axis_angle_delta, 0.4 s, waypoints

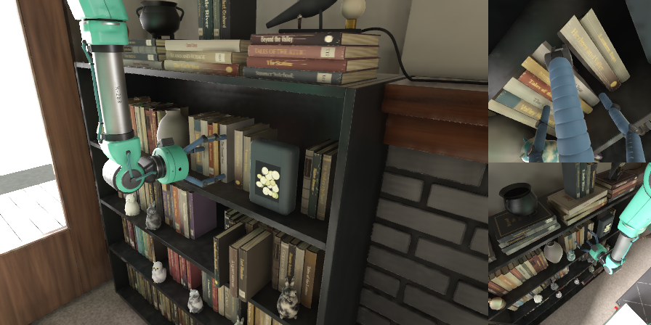R 792 -60 399, 99 -9 -5, -9 -100 0, 128. Camera 162 -711 715, 71 61 -36, 65 -76 1

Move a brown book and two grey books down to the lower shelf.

position: 2.9 -0.4 0.0; rotation: -0.08 0.03 1.00 1.4
